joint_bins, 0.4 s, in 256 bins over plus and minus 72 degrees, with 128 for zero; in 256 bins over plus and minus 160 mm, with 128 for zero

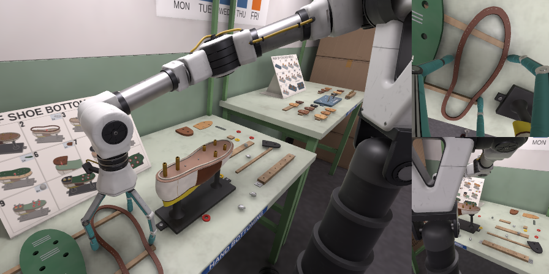R joints 68 5 -92 53 -106 73 3, 567 80 14, 0 0 -100, -67 -74 0, 133, tips 0 -73 200, 64 37 200, -63 36 200. Torso joints 457. Base. Camera 336 431 482, 10 -89 -45, -99 -14 5

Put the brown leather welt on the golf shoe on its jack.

128 128 128 128 128 128 128 155 128 132 128 123 126 128 132 126 128 128 128 128 128
